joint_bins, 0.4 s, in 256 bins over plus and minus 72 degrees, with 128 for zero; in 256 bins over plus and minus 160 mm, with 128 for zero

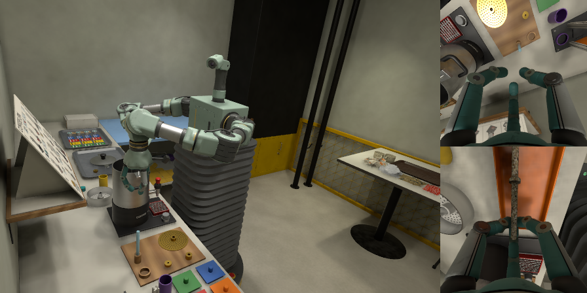R joints 76 44 -109 129 -150 91 103, 371 -186 828, 12 -2 -99, -78 61 -11, 3, tips 0 -9 146, 8 5 146, -8 5 146. L joints 97 40 -85 83 -128 124 90, 559 255 1076, -1 -1 -100, 2 100 -1, 24, tips 0 20 147, 18 -10 147, -18 -10 147. Torso joints 399. Base. Camera 909 1035 1573, -63 -69 -35, -77 63 12

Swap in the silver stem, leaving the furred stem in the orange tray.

125 125 125 122 126 123 130 10 128 126 129 130 130 129 127 128 129 110 130 131 130 124 113 137 44 128 128 128 128 128 128 128 128 128 127 128 128 128
